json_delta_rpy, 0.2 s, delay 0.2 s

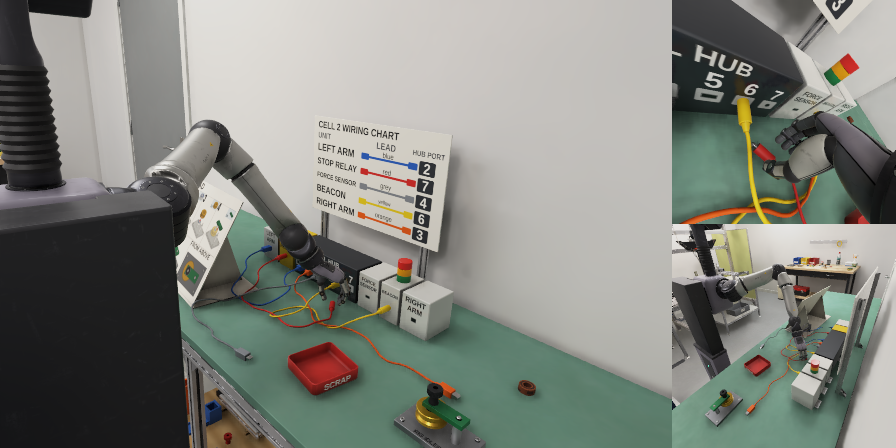R 149 -604 36, 8 -8 -99, -68 -73 0, 26, tips 13 20 105, 17 59 106, 3 59 105, -10 59 102. Base. Camera -658 47 585, 74 -60 -32, -62 -79 4

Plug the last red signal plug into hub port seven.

{"arm": {"position": {"x": 0.2, "y": -0.1, "z": -6.0}}}
